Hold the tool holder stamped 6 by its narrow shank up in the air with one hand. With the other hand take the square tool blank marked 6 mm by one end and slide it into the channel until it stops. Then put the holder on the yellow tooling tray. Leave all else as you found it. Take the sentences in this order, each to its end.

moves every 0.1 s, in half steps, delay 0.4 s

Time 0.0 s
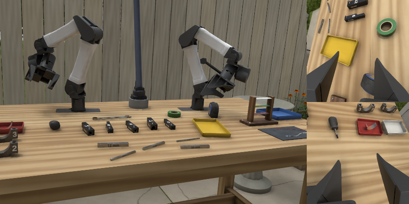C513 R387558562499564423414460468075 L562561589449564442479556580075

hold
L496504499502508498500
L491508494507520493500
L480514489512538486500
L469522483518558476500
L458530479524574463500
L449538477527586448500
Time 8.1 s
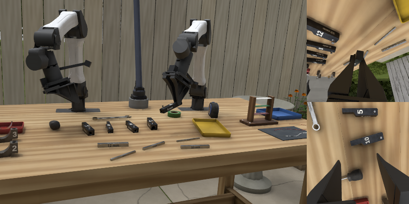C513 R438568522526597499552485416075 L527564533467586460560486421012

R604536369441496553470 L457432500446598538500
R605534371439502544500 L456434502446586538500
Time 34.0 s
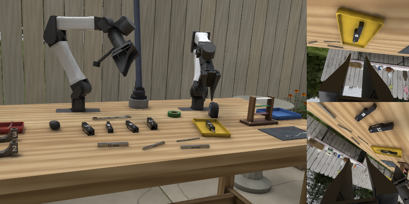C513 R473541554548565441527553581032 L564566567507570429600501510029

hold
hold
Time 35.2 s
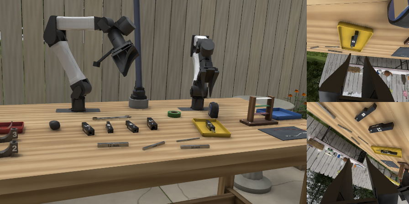C513 R473541554548565441527553581032 L564565577507575434600500510029

hold
hold
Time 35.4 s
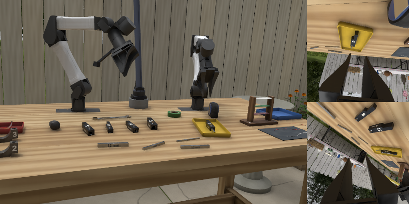C513 R473541554548565441527553581032 L564565577507575434600500510029

done
